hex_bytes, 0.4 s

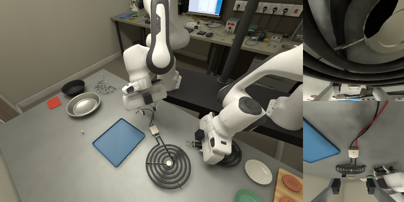R -41 487 422, 20 86 -46, 91 0 41, 48. L 184 587 299, -34 94 5, -14 0 -99, 44. Camera 1403, -4 71 70, 100 6 0

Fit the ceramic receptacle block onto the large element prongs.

800800800800800800674802802802800800800FFF
